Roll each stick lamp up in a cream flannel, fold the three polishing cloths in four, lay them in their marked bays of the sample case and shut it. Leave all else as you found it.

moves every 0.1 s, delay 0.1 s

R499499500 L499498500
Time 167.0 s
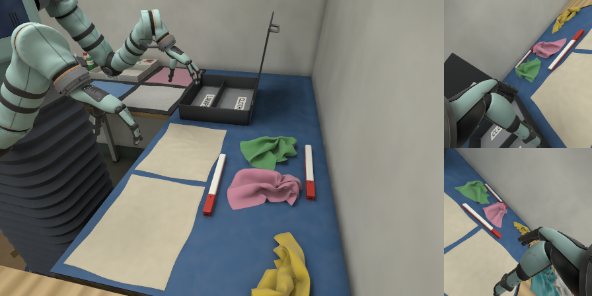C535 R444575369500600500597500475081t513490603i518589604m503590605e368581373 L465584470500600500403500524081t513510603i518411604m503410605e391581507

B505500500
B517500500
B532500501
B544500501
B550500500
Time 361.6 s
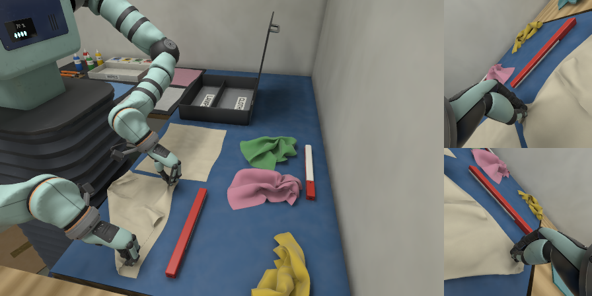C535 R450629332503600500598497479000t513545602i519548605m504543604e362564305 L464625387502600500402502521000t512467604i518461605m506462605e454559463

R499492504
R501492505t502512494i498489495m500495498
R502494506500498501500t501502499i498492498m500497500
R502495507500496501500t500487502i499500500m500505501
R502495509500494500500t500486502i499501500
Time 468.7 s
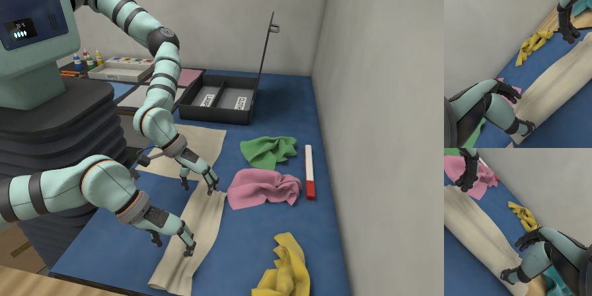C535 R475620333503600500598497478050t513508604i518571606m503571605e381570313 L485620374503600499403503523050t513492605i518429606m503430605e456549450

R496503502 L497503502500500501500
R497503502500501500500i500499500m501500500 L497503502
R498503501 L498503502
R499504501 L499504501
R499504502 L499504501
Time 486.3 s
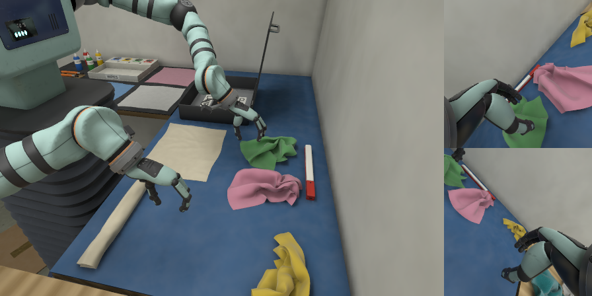C535 R474600344510599498597490477044t513511604i518568605m504568605e382571315 L521607417513599497403514522044t512489605i518433606m503432605e467535487

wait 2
R499499500
hold
R499499500
R499499500 L498499500
R499499500
hold
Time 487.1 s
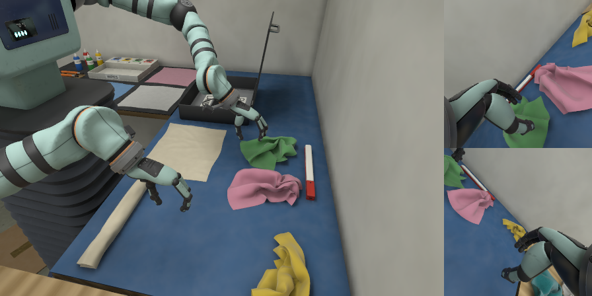C535 R475600344510599498597490477044t513511604i518568605m504568605e382571315 L521607417514599497403514522044t512489605i518433606m503432605e467535487

hold
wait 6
Re503501498 Le502501500
hold
L500498500
L500497500
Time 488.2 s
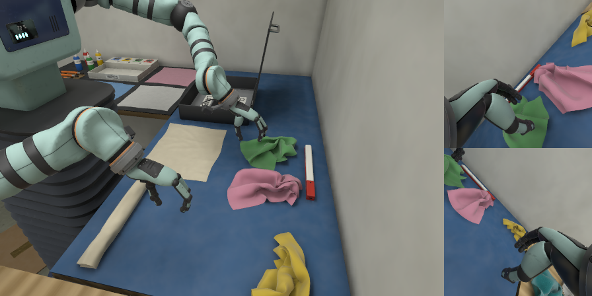C535 R475600344510599498597490477044t513511605i518568605m504568605e383571315 L521607417514599497403514522044t512489605i518433606m503432605e467536487

Re502503500 Le501502500
hold
hold
Re503503499 Le501501501
hold
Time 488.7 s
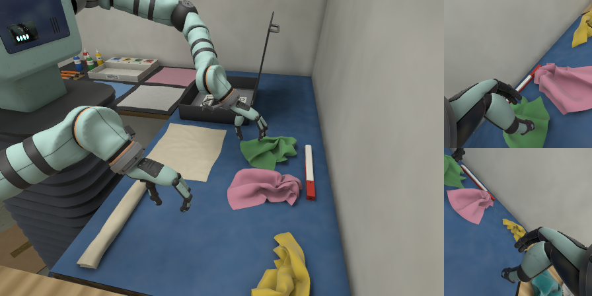C535 R475600344510599498597490477044t513511604i518568605m504568605e383572315 L521607417514599497403514522044t512489605i518433606m503432605e468536487

hold
Re503503500 Le501502501
hold
Re503505499 Le502503501
hold
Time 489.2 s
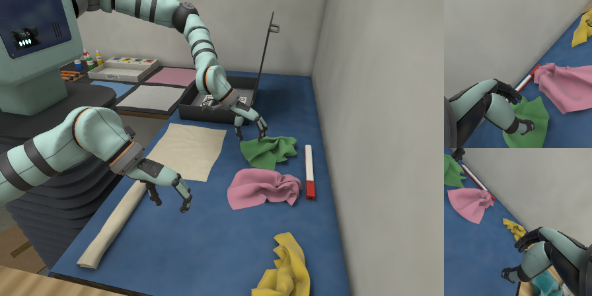C535 R474600344510599498597490477044t513511604i518568605m504568605e384574314 L521607417514599497403514522044t512489605i518433606m503432605e468537488

Re503505500 Le502503501
L499497500
Re503505499 Le502503501
hold
Re503506500 Le502503501
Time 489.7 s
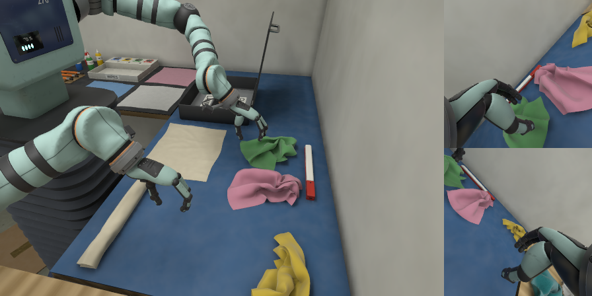C535 R474600344510599498597490477044t513511604i518568605m504568605e385576314 L521607417514599497403514522044t512489605i518433606m503432605e469538489

hold
Re504505499 Le502504501
hold
Re504506499 Le502504501
hold
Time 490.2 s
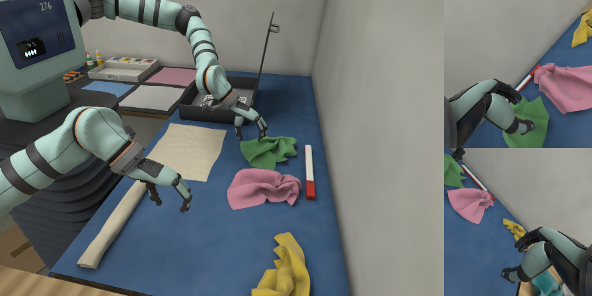C535 R475600344510599498597490477044t513511604i518568605m504568605e386579313 L521607417514599497403514522044t512489605i518433606m503432605e470540490

Re504506499 Le502503501
hold
Re504506500 Le502504501
hold
Re504506499 Le502504501
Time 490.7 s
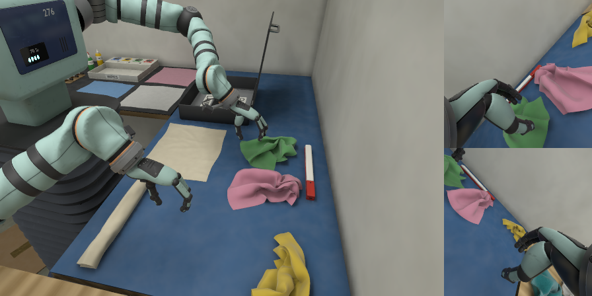C535 R474600344510599498597490477044t513511604i518568605m504568605e387581313 L521607417513599497403514522044t512489605i518433606m503432605e471541491

hold
Re504506499 Le502504501
hold
Re504505499 Le502504501
hold
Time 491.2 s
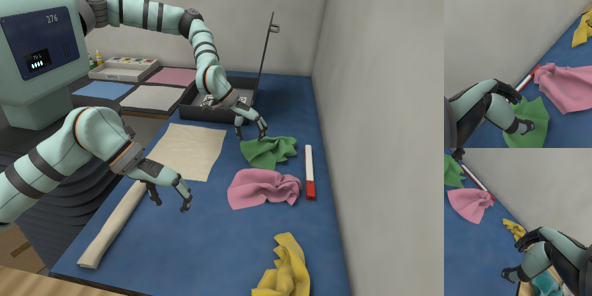C535 R475600344510599498597490477044t513511604i518568605m504568605e388584312 L521607417514599497403514522044t512489605i518433606m503432605e472542492

Re504506500 Le502504500
hold
Re505505499 Le502503500
hold
Re504505500 Le502504501
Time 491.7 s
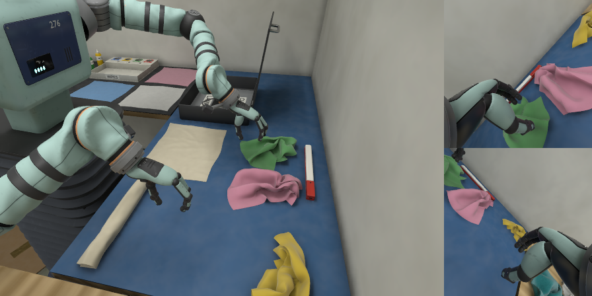C535 R475600344510599498597490477044t513511604i518568605m504568605e390586312 L521607417514599497403514522044t512489605i518433606m503432605e473543492

hold
Re504505499 Le502504500
hold
Re504504500 Le502503500
hold
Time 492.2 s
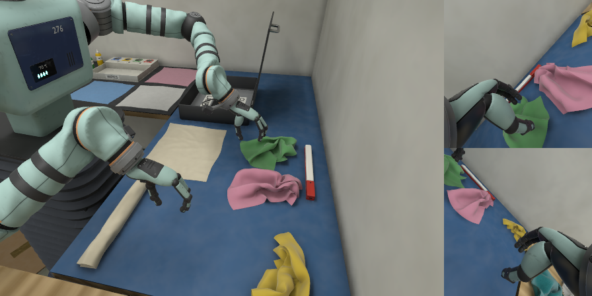C535 R475600344510599498597490477044t513511604i518568605m504568605e391589311 L521607417514599497403514522044t512489605i518433606m503432605e474545493

Re504504500 Le502503500
hold
hold
Re503502500 Le501502500
hold
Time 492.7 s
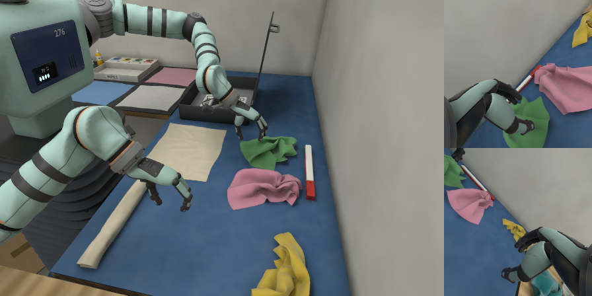C535 R475599344510599498597490477044t513511604i518568605m504568605e392590311 L521607417514599497403514522044t512489605i518433606m503432605e474545493

hold
Re504502500 Le501502500
hold
hold
hold
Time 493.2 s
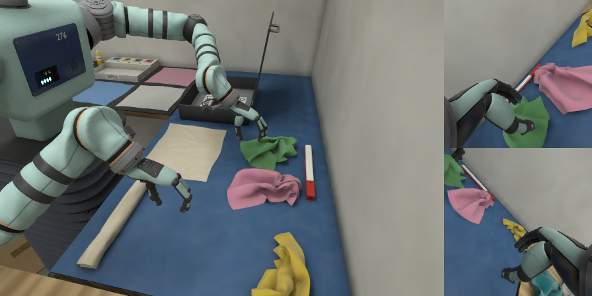C535 R475600344510599498597490477044t513511604i518568605m504568605e393592311 L521607417514599497403514522044t512489605i518433606m503432605e475547494

Re503502500 Le501502499
hold
hold
hold
hold
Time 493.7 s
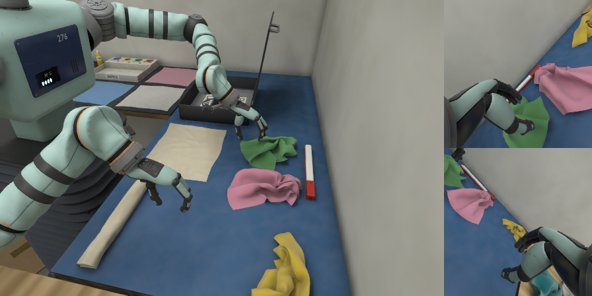C535 R475600344510599498597490477044t513511605i518568605m504568605e394592311 L521607417514599497403514522044t512489605i518433606m503432605e475547494

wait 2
R505490502500498499500 L507501498
R510480504500496499500 L516502496500500499500
R514473505499495498500 L523503494
R517469505499494497500 L526504494499500498500
R518468506500494497500 L526504493
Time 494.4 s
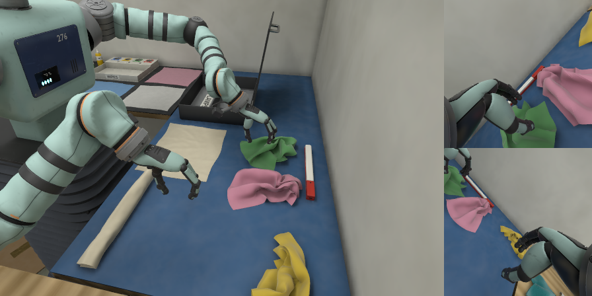C535 R480591346513599498598487483044t513511604i518568605m504568605e400589311 L529609414514599497404515522044t512489605i518433606m503432605e476548490

R517469506500494497500 L525503494499500498500
R514473505500495497500 L522502495
R510478504499496498500 L517501496500500498500
R505487503500497499500 L509500498
R501495501
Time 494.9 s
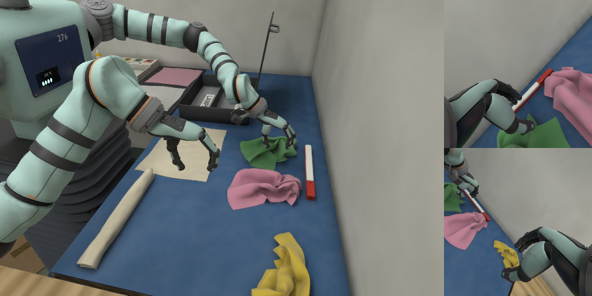C535 R488577348517599498598483493044t513511604i518568605m504568605e411581311 L541611412517599496404517522044t512489605i518433606m503432605e476551482

hold
hold
L499498500
R499498500e503503501 Le502498498
Re506504500 L499497500e503500500
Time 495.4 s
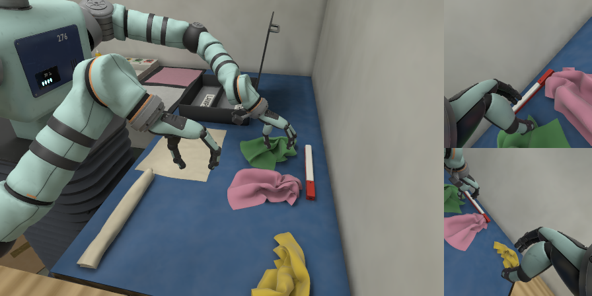C535 R488577348517599499598483493044t513511605i518568605m504568605e412580311 L542611411517598496404518522044t512489605i518433606m503432605e476551482

R499497501e508504498 Le504504502
Re510505497 Le505506503
Re511506496 Le506508504
Re513506495 L499497501e507509504
Re515505494 Le507509505
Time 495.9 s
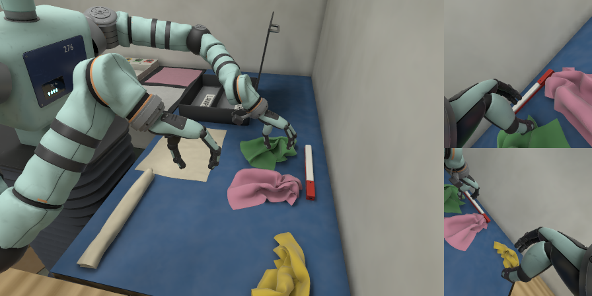C535 R488577348517599499598483493044t513511604i518568605m504568605e416583309 L542611411517598496404518522044t512489605i518433606m503432605e479553483

Re515505493 Le508511504
Re515503492 Le508511504
Re515502491 Le508511504
Re515502491 Le508512503
R498498500e513501492 L499498500e507511503
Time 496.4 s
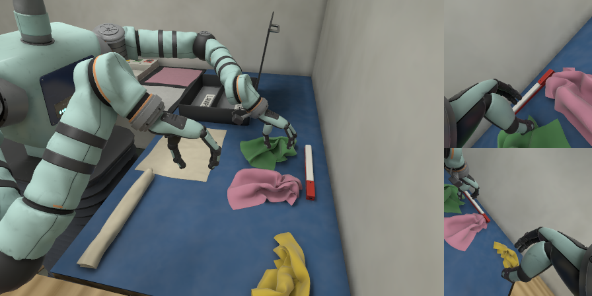C535 R488577348517599499598483493044t513511604i518568605m504568605e424585305 L542611412517598496404518522044t512489605i518433606m503432605e483559487

Re511501493 L499499500e506510501
R499498501e509501495 Le505509501
R499499501e507501497 Le504508500
Re505502499 L498499501
hold
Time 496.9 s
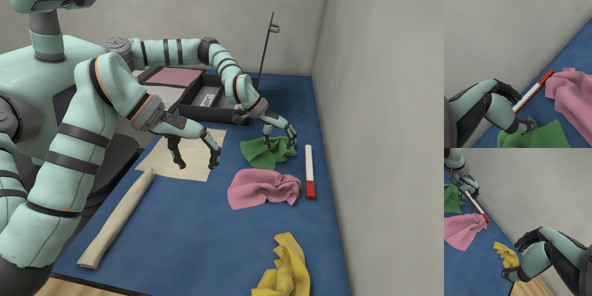C535 R488577348517599499598483493044t513511604i518568605m504568605e429584301 L542611411517598496404518522044t512489605i518433606m503432605e486563489

hold
hold
L499500500
hold
hold
L508501498
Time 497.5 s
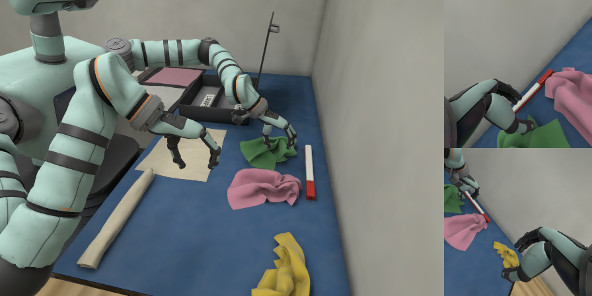C535 R488577348517599499598483493044t513511604i518568605m504568605e429584300 L542611411517598496404518522044t512489605i518433606m503432605e486564489

L519502495500500501500t500499500m500501500
L528504493500500502500
L534505491i500501500
L533505491500500501500
L528506492
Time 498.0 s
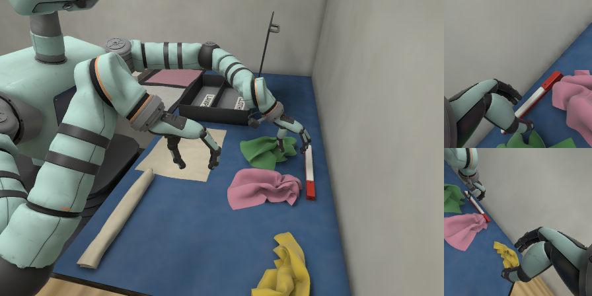C535 R488577348517599499598483493044t513511604i518568605m504568605e429584300 L554613408515599497404515522043t512488605i518433606m503433605e488566481

L520509495500500500500
L513513497500500500500
L509514498500499500500
L507513499500499500500
L504509500500500500500
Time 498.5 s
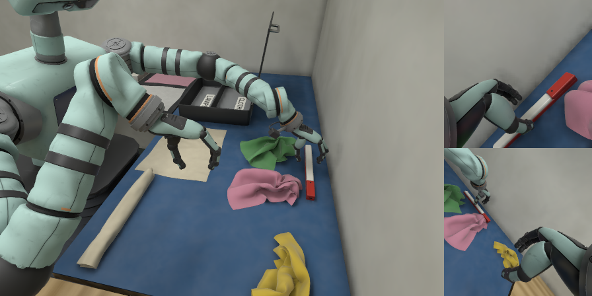C535 R488577348517599499598483493044t513511604i518568605m504568605e429584300 L565620405512599497403512522043t512488605i518433606m503433605e488571469

hold
hold
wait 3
L498499501
hold
L498498501
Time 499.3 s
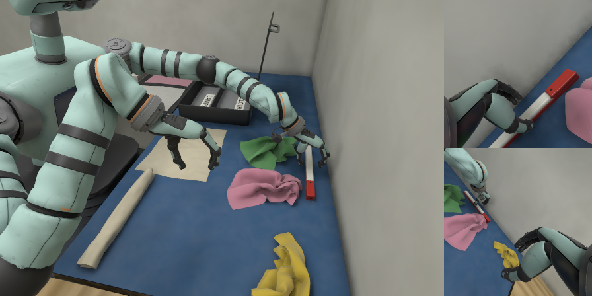C535 R488577348517599499598483493044t513511604i518568605m504568605e429584300 L566622405512599497403512522043t512488605i518433606m503433605e488572467

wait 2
L498499501
L498501501
L498503501
L498504501
L498504501
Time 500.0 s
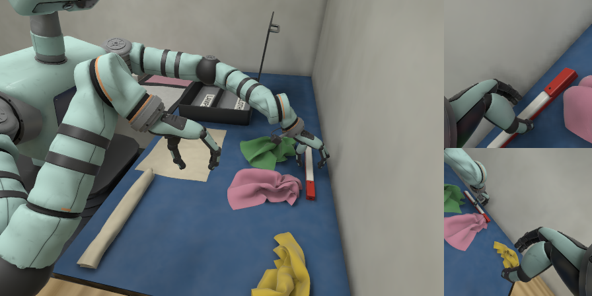C535 R488577348517599499598483493044t513511604i518568605m504568605e429584300 L566624405512599497403512522043t512488605i518433606m503433605e488573467

L499504501
L499504501
L498504500
L498504500
L498503501
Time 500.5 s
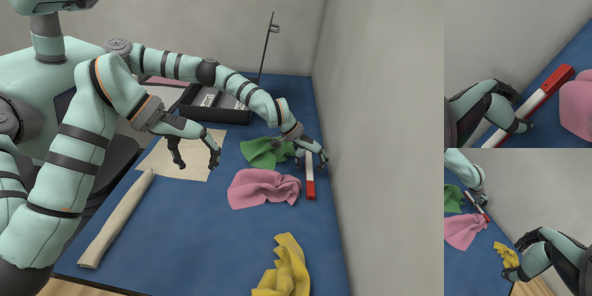C535 R488577348517599499598483493044t513511604i518568605m504568605e429584300 L566627405512599497403512522043t512488605i518433606m503433605e487575466

hold
hold
L499499501
hold
hold
L498498501t500497500i500503500m500503500
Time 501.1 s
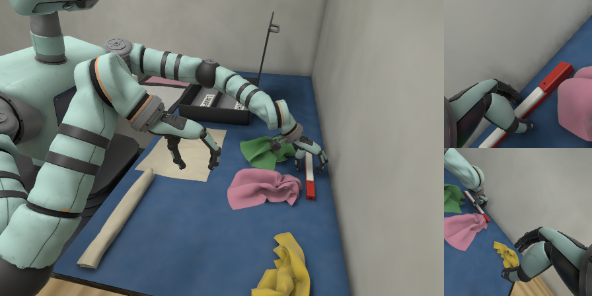C535 R488577348517599499598483493044t513511604i518568605m504568605e429584300 L566628405512599497403512522043t512488605i518433606m503433605e487575466

Lt500496500m500502500
Lt500498500m500502500
Lt500495499i500504499m500502499
Lt500498500i500502500m500503500
Lt500497500i500503500m500501500
Lt501493499i500505499m500502500
Lt500498500i500502500m500501500
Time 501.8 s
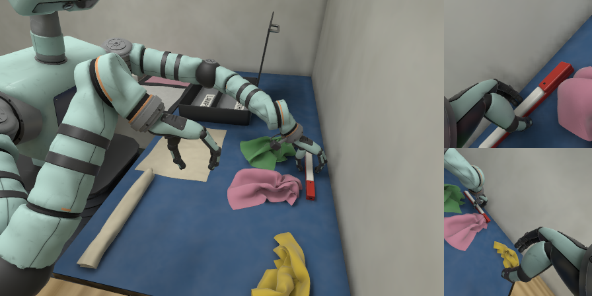C535 R488577348517599499598483493044t513511604i518568605m504568605e429584300 L566628405512599497403512522033t513483604i518439605m503437605e487575466

Lt500499500i500501500m500503500
Lt499500500i500501500m500501500
Lt500494499i500504499m500502500
Lt500498500i500503500m500504500
Lt500497500i500502500m500502500
Lt501493498i500505499m500503499
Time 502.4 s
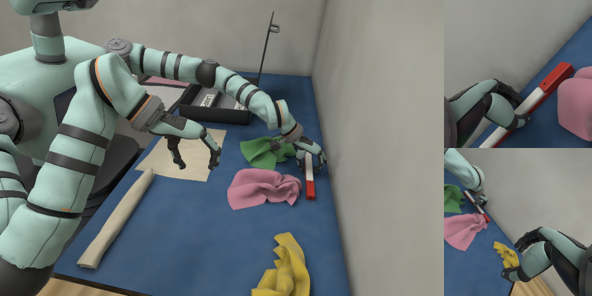C535 R488577348517599499598483493044t513511604i518568605m504568605e429584300 L566628405512599497403512522023t513477604i518443605m503441605e487575466

Lt501487496i499508497m500503498
Lt501489497i499507498m500503499
Lt501488497i499509498m500504499
hold
Li500510498
Lt501487496i500511497m500504499
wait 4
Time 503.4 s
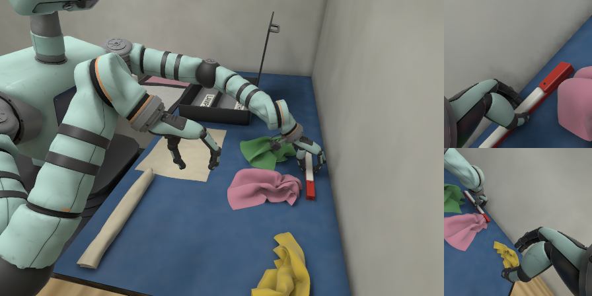C535 R488577348517599499598483493044t513511604i518568605m504568605e429584300 L566628405512599497403512522018t513475604i518445605m503444604e487575466

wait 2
L498495501
L498492501501501500500
L498489501
L498487501e501492499
L497483502
L495479502
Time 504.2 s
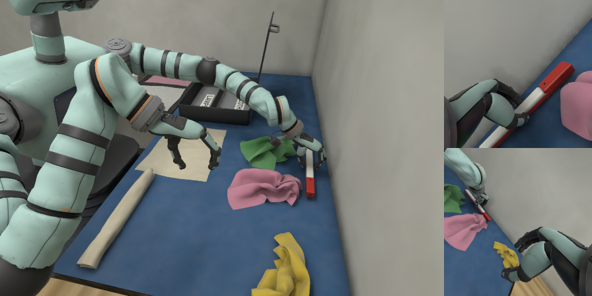C535 R488577348517599499598483493044t513511604i518568605m504568605e429584300 L566624405512599498403512522018t513475604i518445605m503444604e488573467

L492476504
L489475504
L488477505
L486481505
L481487507
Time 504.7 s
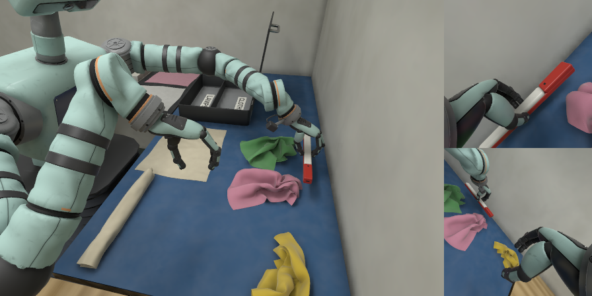C535 R488577348517599499598483493044t513511604i518568605m504568605e429584300 L561613407512599498403512522018t513475604i518445605m503444604e488567473

L474491510
L466492513
L459493515500499501500e495490528
L456494517
L457495516
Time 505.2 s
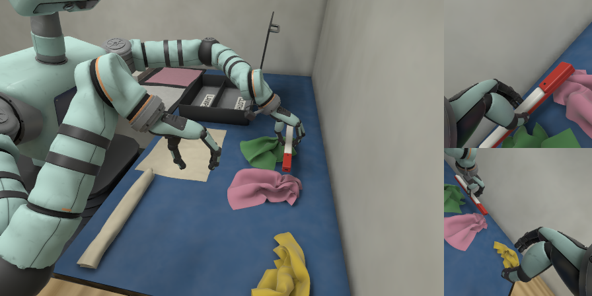C535 R488577348517599499598483493044t513511604i518568605m504568605e429584300 L546608412513599498403513522018t513475604i518445605m503444604e487562487

L463497514
L472497511
L484498506
hold
hold
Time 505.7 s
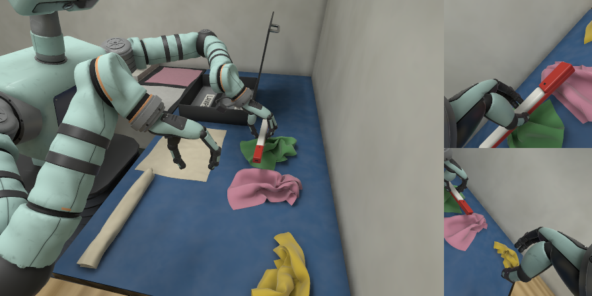C535 R488577348517599499598483493044t513511604i518568605m504568605e429584300 L529607419512599498403513522018t513475604i518445605m503444604e483559498

hold
hold
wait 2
R499499500
Re499504504 L499499501e499497498
R499499501e497504506 Le498495497
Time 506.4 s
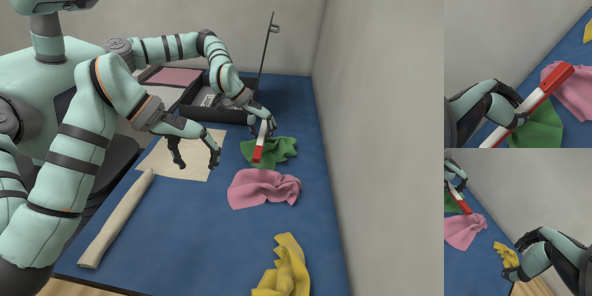C535 R488577348517599499598483493044t513511604i518568605m504568605e429585300 L529607419512599498403512522018t513475604i518445605m503444604e483559498

Re495504507 Le498496496
R498500501e494505507 L498500500e498497496
Re493505508 Le497495496
Re492504510 Le496494496
Re491503510 Le496493495
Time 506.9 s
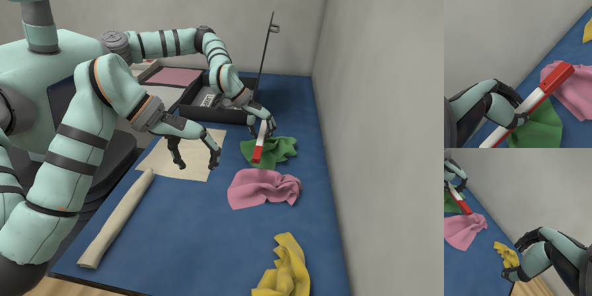C535 R488577348517599499598483493044t513511604i518568605m504568605e426585303 L529607419511599498403512522018t513475604i518445605m503444604e482556497

Re489503511 Le495493495
Re488501511 Le495493495
Re487499511 Le494492494
Re486498510 Le494492494
Re485496509 Le494491494
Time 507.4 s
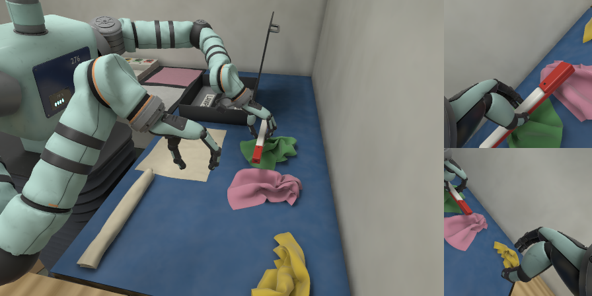C535 R488577348517599499598483493044t513511604i518568605m504568605e420585308 L529607419511599498403512522018t513475604i518445605m503444604e479551495

Re485494509 Le494491493
Re485493508 Le494491493
Re486491507 Le494492493
Re486490506 Le494492493
Re486489506 Le494492493
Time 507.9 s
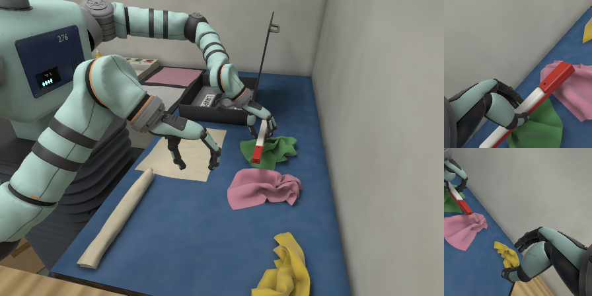C535 R488577348517599499598483493044t513511604i518568605m504568605e411581312 L529607419511599498403511522018t513475604i518445605m503444604e475545492

Re487488506 Le494492493
Re488488505 Le494492492
Re488487504 Le494492492
Re489486504 Le494491492
R499498500e489486504 L499497501e494491492
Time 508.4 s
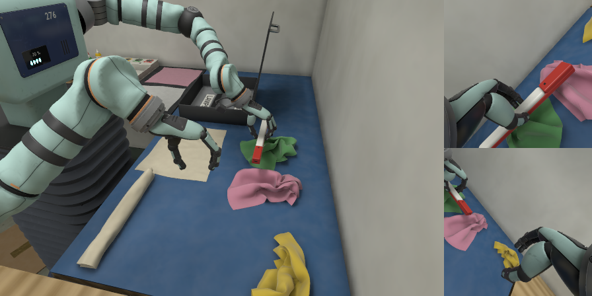C535 R488577348517599499598483493044t513511604i518568605m504568605e404575315 L529607419511599498403511522018t513475604i518445605m503444604e472540489

R498498500e490486504 Le494492491
Re490485504 Le494492491
R499498501e493487504 Le495493492
Re495490503 Le496495493
Re497493502 L499498500e497497495
